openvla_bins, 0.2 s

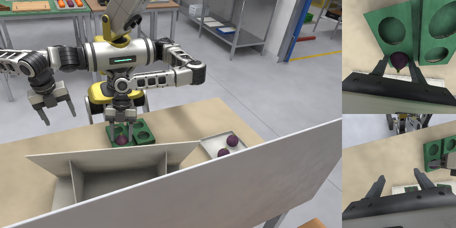R -381 10 870, 8 74 67, 91 -34 26, 78. L -190 91 970, -6 95 30, 100 4 6, 56. Base. Camera 712, 7 -79 -61

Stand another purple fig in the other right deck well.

128 128 128 128 128 128 182 128 126 126 128 128 128 130 128 128 128
